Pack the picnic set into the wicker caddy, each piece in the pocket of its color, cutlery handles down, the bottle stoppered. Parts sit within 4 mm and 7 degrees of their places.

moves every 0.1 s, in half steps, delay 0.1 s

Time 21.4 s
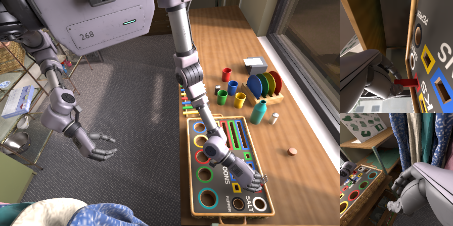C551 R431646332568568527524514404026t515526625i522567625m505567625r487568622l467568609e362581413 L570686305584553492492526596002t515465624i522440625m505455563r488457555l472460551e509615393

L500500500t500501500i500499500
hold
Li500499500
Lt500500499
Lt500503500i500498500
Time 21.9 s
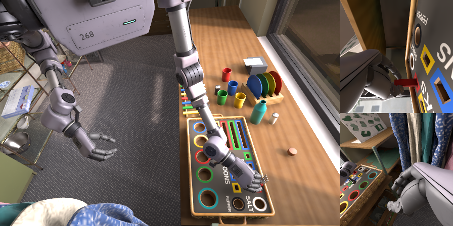C551 R431646332568568527524514404026t515526625i522567625m505567625r487568622l467568609e362581413 L570686305584553492492526596005t514467624i522438626m505455563r488457555l472460551e509615393

Lt500507500i500495500m500501503r500501503l500501502
Lt501506500m500501506r500501505l500501504
Li500498500m500500506r500501505l500501504
Lt500501500i500501500m500500506r500501505l500501505
Lm500500505r500501505l500501504
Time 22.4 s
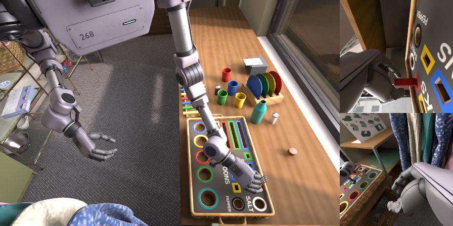C551 R431646332568568527524514404026t515526625i522567625m505567625r487568622l467568609e362581413 L570686305584553492492526596014t515474624i522433626m505456569r488458561l473461555e509615393

Lt500499500m500501504r500502504l500501503
L498500501m500500503r500501503l500500502
L496498501l500500501
L486492502m500500501
L475482502
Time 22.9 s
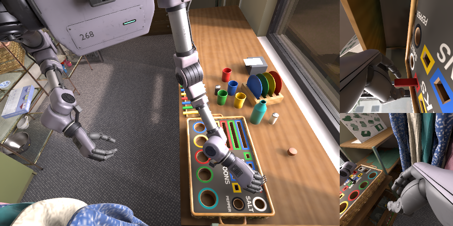C551 R431646332568568527524514404026t515526625i522567625m505567625r487568622l467568609e362581413 L570686306584553492492526596012t515473624i522434626m505456574r489460566l473462559e508615394

L467472502
L468468506t500499500i500501500
L469466520502500506500t500498500i500503499
L470472539502500514500t501491498i499510497m500500498r500500498l500500499
L472494563499500523500t500501500i500501500m500500499r500501500l500500501
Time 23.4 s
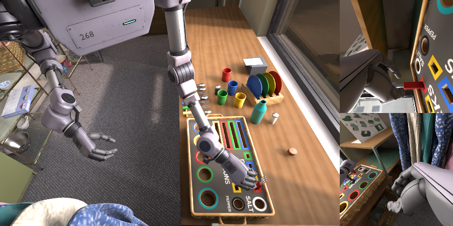C551 R431646332568568527524514404026t515526625i522567625m505567625r487568622l467568609e362581413 L562678308583556493492525597009t515471624i522437625m505456574r489460566l473462559e497617404

L474514584496502533500t501495499i500504499m500500499r500500499l500500499
L476522596494506535500t499503501i500495501m500500501r500500501l500500501
L478520595493508536500i500496501
L477514593493508536500
L478510595493506538500
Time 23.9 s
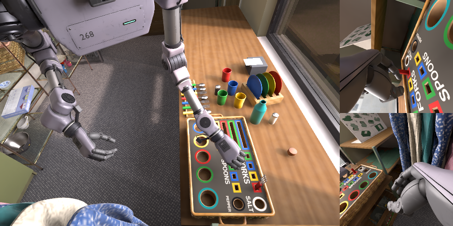C551 R431646332568568527524514404026t515526625i522567625m505567625r487568622l467568609e362581413 L554682330562577487488526596008t515470624i522436625m505456574r489460566l473462560e494614428

L478504595495506537500t500501500
L480500590497508537500
L479496586499508536500e545458590
L479496584501508535500
L477496587505508536500
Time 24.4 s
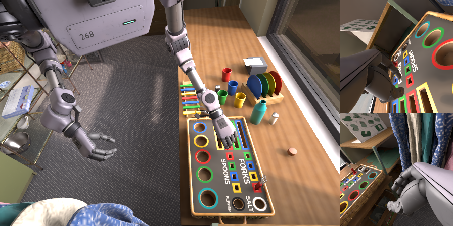C551 R431646332568568527524514404026t515526625i522567625m505567625r487568622l467568609e362581413 L548683352535592481486525596010t515471624i522436626m505456574r489460566l473462560e500607448

L471498587508508537500
L472498591510506537500
L473502588510504537500
L472504591512504538500
L475506592513504536500
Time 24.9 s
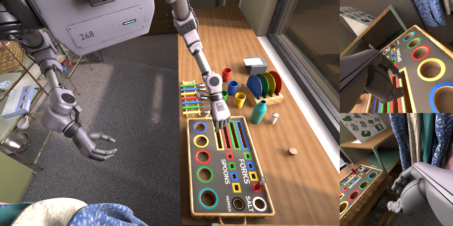C551 R431646332568568527524514404026t515526625i522567625m505567625r487568622l467568609e362581413 L539683377499599487485513598010t515471624i522436626m505456574r489460566l473462560e511591467

L474508596511502536500
L474510603511500536500
L476512602511498534500
L475516607511496534500
L473524605508492531500
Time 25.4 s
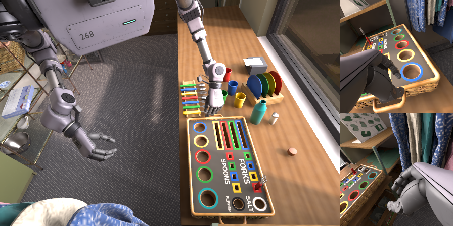C551 R431646332568568527524514404026t515526625i522567625m505567625r487568622l467568609e362581413 L531685401470595496484499599010t515471624i522436626m505456574r489460566l473462560e515583474

L470530604507490529500
L470538598506490525500
L473544586504490520500
L481546559502490512500
L491542532499494504500
